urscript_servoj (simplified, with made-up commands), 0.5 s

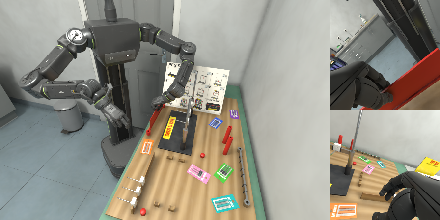R joints 44 55 -47 109 59 -56 35, 550 -187 211, 2 30 -95, 97 24 10, 30, tips 13 18 104, 20 60 106, 5 61 105, -8 34 55, -18 33 50. L joints 76 32 -105 85 125 -68 -100, 414 75 92, -7 -5 -100, 76 65 -9, 0, tips 12 -34 104, 20 -44 106, 6 -45 105, -9 -36 47, -18 -35 43. Torso joints 811. Base. Camera 1087 -373 706, -64 48 -60, 58 81 4
right: servoj([0.7689, 0.9517, -0.8127, 1.8952, 1.0319, -0.9718, 0.6092])
right: rq_move(161)
right: set_thumb([0.013, 0.018, 0.104])
right: set_index([0.020, 0.060, 0.106])
right: set_middle([0.005, 0.061, 0.105])
right: set_ring([-0.008, 0.034, 0.055])
right: set_little([-0.018, 0.033, 0.050])
left: servoj([1.3327, 0.5524, -1.8338, 1.4886, 2.1781, -1.1897, -1.7487])
left: rq_move(255)
left: set_thumb([0.012, -0.034, 0.104])
left: set_index([0.020, -0.044, 0.106])
left: set_middle([0.006, -0.045, 0.105])
left: set_ring([-0.009, -0.036, 0.047])
left: set_little([-0.018, -0.035, 0.043])
set_torso([0.811])
set_base([0.000, 0.000, 0.0000])

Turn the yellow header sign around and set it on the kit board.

right: rq_move(160)
left: servoj([1.3056, 0.5682, -1.8330, 1.4887, 2.1669, -1.1445, -1.7353])
left: set_thumb([0.016, -0.062, 0.089])
left: set_index([0.016, -0.029, 0.098])
left: set_middle([0.004, -0.031, 0.097])
set_base([0.000, 0.000, -0.0003])
